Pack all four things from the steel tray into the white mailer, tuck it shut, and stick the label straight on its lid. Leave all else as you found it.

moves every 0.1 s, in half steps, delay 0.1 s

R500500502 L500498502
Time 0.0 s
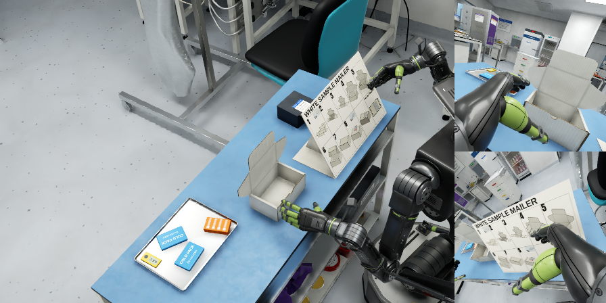C547 R610839632444543429430521568096t515488623i521606624m504606625r487607622l472604602e688878673 L524865525468542585591537516096t515512623i521394624m504394625r487393622l472396602e594923495

R500496502 L500496502
R500488502e500490500 L500488502e500490500
R502478502e502480500 L502478500e502478500
R502468502e502470500 L502468502e502468502
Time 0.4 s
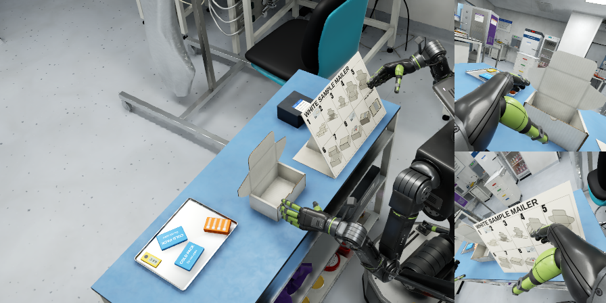C547 R610837632444543429430521568096t515488623i521606624m504606625r487607622l472604602e687877673 L524864525468542585591537516096t515512623i521394624m504394625r487393622l472396602e594922494

R502462502e500462500 L502460502e500462500
R500452502e498454502 L500450502e494456497
R500446502e496448502 L500446502e491452493
R500452500e498454500 L500452502e496456496
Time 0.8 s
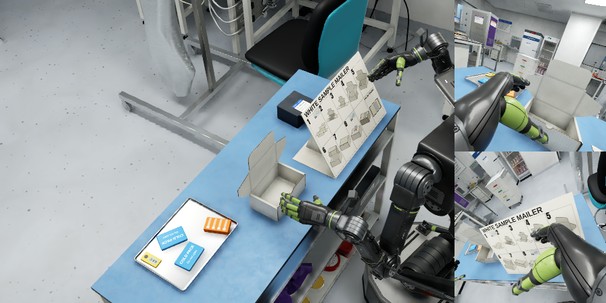C547 R610829632444543429430521568096t515488623i521606624m504606625r487607622l472604602e687869674 L524856525468542585591537516096t515512623i521394624m504394625r487393622l472396602e593914494

R502460500e500460500 L502458500e500460500
R502460502e500462500 L502458500e500460500
R502460502e500462500 L500458502e502460502
R500460502e500460500 L500458502e502458502
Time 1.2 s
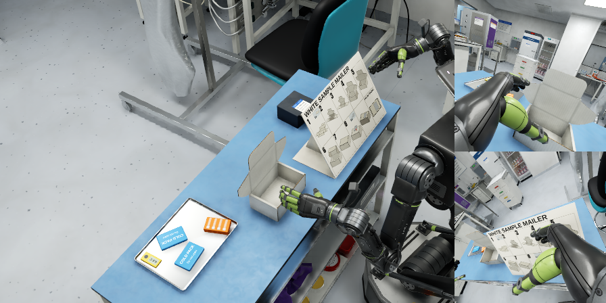C547 R610818632444543429430521568096t515488623i521606624m504606625r487607622l472604602e687859674 L524845525468542585591537516096t515512623i521394624m504394625r487393622l472396602e592905493

R500458502e500458500 L502458502e500458500
R502458502e500460500 L502458502e500460500
R502458502e500460500 L502456502e500458500
R502456500e500458500 L500454500e500458500
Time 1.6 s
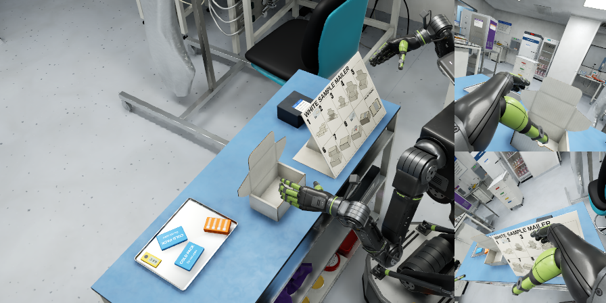C547 R610809632444543429430521568096t515488623i521606624m504606625r487607622l472604602e687850674 L524836525468542585591537516096t515512623i521394624m504394625r487393622l472396602e592896493

R502456500e500456500 L500454500e500456500
R502456500e502458500 L502456502e500458500
R502462502e502462500 L502460502e502462502
R502460502e500460500 L502458502e500460500
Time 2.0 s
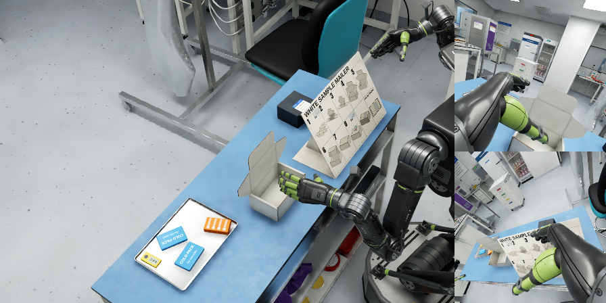C547 R610800632444543429430521568096t515488623i521606624m504606625r487607622l472604602e687841674 L524827525468542585591537516096t515512623i521394624m504394625r487393622l472396602e592887493

R502458502e500460500 L502458500e500460500
R502458502e500460500 L502458500e500460500
R502460500e500462500 L502460500e502460502
R502460500e500462500 L502458502e502460502
